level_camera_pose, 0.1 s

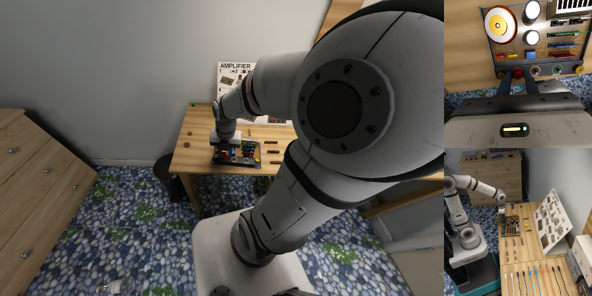R 13 493 378, 0 100 0, 99 0 -11, 29. Base. Head -14 50. Camera 552, 0 77 64, 100 0 0
R503623345500600500599500489029 B500500500 E500500

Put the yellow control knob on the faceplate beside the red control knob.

R505618349500600500599500489035
